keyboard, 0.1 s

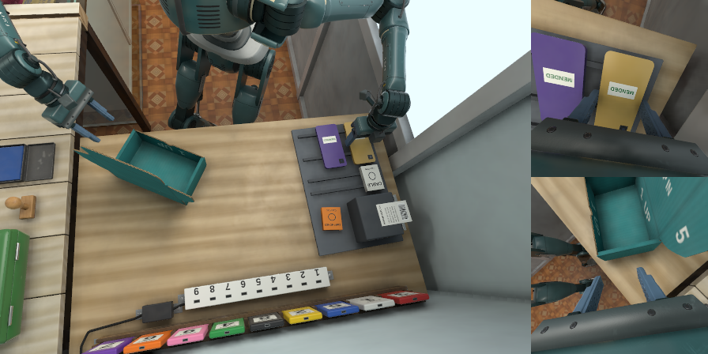R -377 731 369, 45 88 -17, -36 0 -93, 60. L 374 804 396, 0 100 -1, 99 0 17, 70. Base. Camera 836, 8 95 31, 100 -9 0

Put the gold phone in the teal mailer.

L> x6
